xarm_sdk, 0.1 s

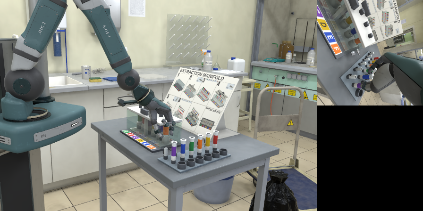R 410 287 105, 38 -15 -91, 36 93 0, 22, tips 16 21 125, 16 72 125, 6 44 74. Base. Camera 827 -632 464, -43 87 -25, 89 45 3
arm.set_servo_cartesian([410.2, 286.6, 105.4, 179.9, 24.1, 158.7])
arm.set_gripper_position(193)
arm.move_thumb(15.5, 21.2, 124.5)
arm.move_index(15.6, 72.3, 125.2)
arm.move_middle(6.2, 43.6, 74.4)
base.move(0.0, 0.0, 0.0)

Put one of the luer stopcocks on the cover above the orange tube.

arm.set_servo_cartesian([409.9, 286.6, 101.3, 180.0, 24.1, 158.7])
arm.set_gripper_position(184)
arm.move_thumb(15.5, 23.7, 124.5)
arm.move_index(15.6, 70.4, 125.2)
arm.move_middle(6.9, 43.7, 74.1)
base.move(-0.1, 0.0, 0.0)
